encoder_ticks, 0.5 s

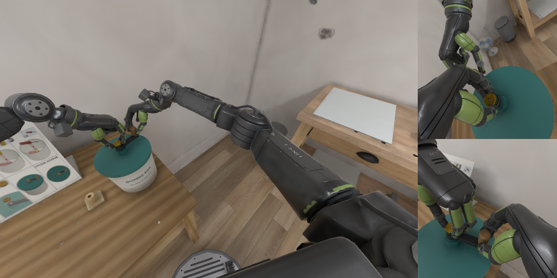R joints 80 0 -74 44 109 -51 -7, 591 157 232, -30 45 -84, 68 72 15, 15, tips 16 32 124, 24 63 125, 7 61 125, -10 43 56, -22 41 51. L joints 95 55 -93 92 105 -56 -21, 537 214 232, 0 0 -100, -59 81 0, 20, tips 16 -29 124, 24 -64 126, 6 -64 125, -10 -40 61, -21 -39 55. Torso joints 469. Base. Camera 103 -18 620, 68 -18 -72, -25 -97 0
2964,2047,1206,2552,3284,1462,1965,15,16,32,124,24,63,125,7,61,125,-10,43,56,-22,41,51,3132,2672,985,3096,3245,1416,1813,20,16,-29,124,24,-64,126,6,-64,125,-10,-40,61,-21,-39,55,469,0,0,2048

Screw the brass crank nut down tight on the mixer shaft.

2960,2047,1206,2551,3284,1465,1961,0,20,61,111,21,45,118,6,50,120,-11,43,55,-21,41,52,3068,2467,1077,2714,3460,996,1048,6,14,-33,123,23,-60,125,6,-62,124,-10,-41,57,-21,-40,52,474,0,0,2048
